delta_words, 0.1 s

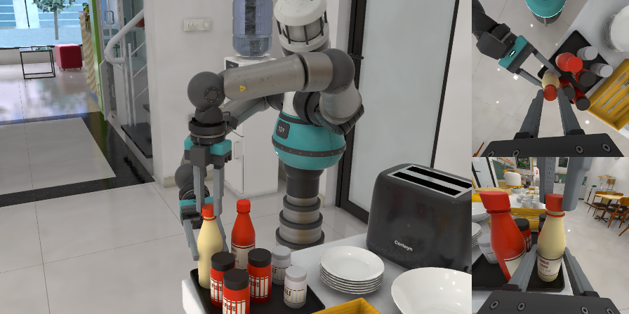R -51 496 820, 26 34 -90, -96 1 -27, 49. L -51 397 820, 0 100 0, 91 0 -42, 27. Camera 575, 0 34 94, 100 0 0

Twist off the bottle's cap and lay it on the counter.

R right 0 tipaway 0 close 6 L up 1 ccw 27 close 26
